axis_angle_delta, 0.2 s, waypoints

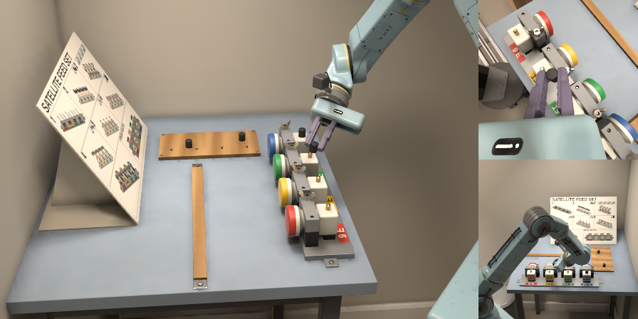R 518 9 137, -7 81 -58, 95 22 20, 15. Base. Camera -3 929 692, 53 -69 -49, -80 -61 -1

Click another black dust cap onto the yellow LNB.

position: -2.2 1.8 -2.5; rotation: 0.19 0.91 -0.36 12.5; gripper: 0.0
base: 0.0 0.0 0.0
